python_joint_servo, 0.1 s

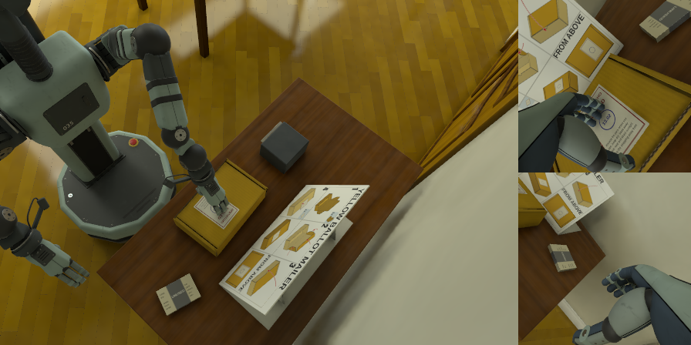R joints 162 59 44 122 61 -2 -36, 476 -277 204, 14 1 -99, 99 9 14, 69, tips 13 -1 105, 18 80 105, 3 80 105, -10 80 102. L joints 138 1 28 89 27 -24 -3, 569 86 94, -21 0 -98, -98 4 21, 71, tips 13 -1 104, 17 -88 103, 3 -81 104, -11 -77 103. Torso joints 585. Base. Camera 870 -144 1184, -21 34 -92, 75 66 7
right.servo_j([2.826, 1.035, 0.773, 2.135, 1.066, -0.033, -0.631])
right.gripper.move(0.069)
right.move_thumb(0.013, -0.001, 0.105)
right.move_index(0.018, 0.080, 0.105)
right.move_middle(0.003, 0.080, 0.105)
right.move_ring(-0.010, 0.080, 0.102)
left.servo_j([2.409, 0.022, 0.484, 1.549, 0.474, -0.427, -0.057])
left.gripper.move(0.071)
left.move_thumb(0.013, -0.001, 0.104)
left.move_index(0.017, -0.088, 0.103)
left.move_middle(0.003, -0.081, 0.104)
left.move_ring(-0.011, -0.077, 0.103)
torso.move(0.585)
base.move(0.000, 0.000, 0.000)

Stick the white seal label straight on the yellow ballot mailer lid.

right.servo_j([2.827, 1.034, 0.773, 2.135, 1.067, -0.034, -0.630])
right.move_ring(-0.010, 0.081, 0.102)
left.servo_j([2.408, 0.024, 0.483, 1.555, 0.474, -0.433, -0.058])
left.gripper.move(0.070)
left.move_index(0.018, -0.083, 0.105)
left.move_middle(0.003, -0.083, 0.105)
